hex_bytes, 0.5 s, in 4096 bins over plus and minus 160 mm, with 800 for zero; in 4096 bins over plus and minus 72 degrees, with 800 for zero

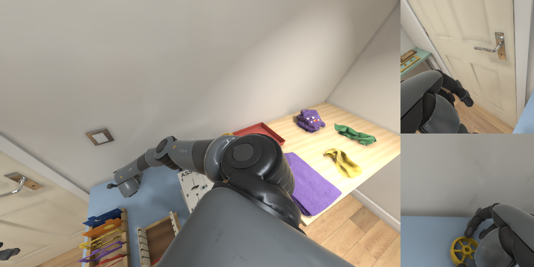R -409 790 373, -36 93 1, 6 1 100, 26, tips 18 18 111, 26 75 113, 6 45 63, -14 43 57. L -527 471 32, 6 96 28, 100 -4 -7, 26, tips 17 -17 123, 26 -75 125, 6 -43 75, -13 -40 66. Base. Head -55 45. Camera 802, 0 70 71, 100 0 0

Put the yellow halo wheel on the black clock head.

652937471805802811C24800800800800800800800800800800800800800800800800800800BB9800800800800800800800800800800800800800800800800800
